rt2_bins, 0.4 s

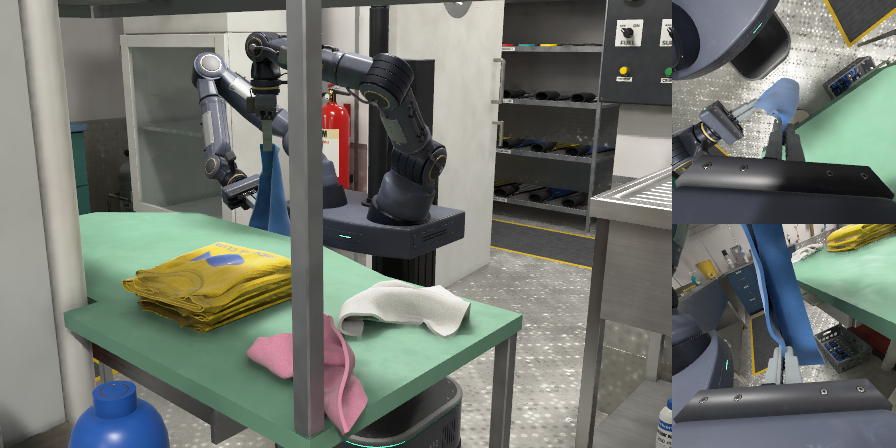R 335 -75 858, 16 93 -33, 94 -25 -24, 3. L 381 -6 1032, 0 0 -100, 69 72 0, 4. Base. Camera 1480 1181 1267, -72 -64 -26, -66 75 0

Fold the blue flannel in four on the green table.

0 131 117 136 99 127 135 255 128 136 126 128 127 183 255 128 128 128
